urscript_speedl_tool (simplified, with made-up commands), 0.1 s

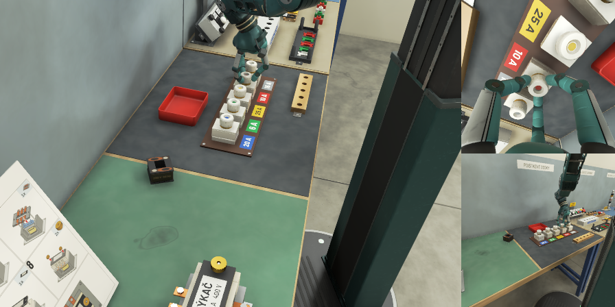R 101 678 1228, 0 100 1, -98 0 18, 30, tips 0 -22 152, 20 12 152, -21 12 152. Base. Camera 749, 5 62 78, 100 -8 0

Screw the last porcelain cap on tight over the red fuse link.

speedl(in_tool([0.000, 0.000, 0.000, -0.01, 0.01, 2.10]), a=5)
rq_move(229)
set_thumb([0.000, 0.000, 0.000])
set_index([0.000, 0.000, 0.000])
set_middle([0.000, 0.000, 0.000])
set_base([0.000, 0.000, 0.00])
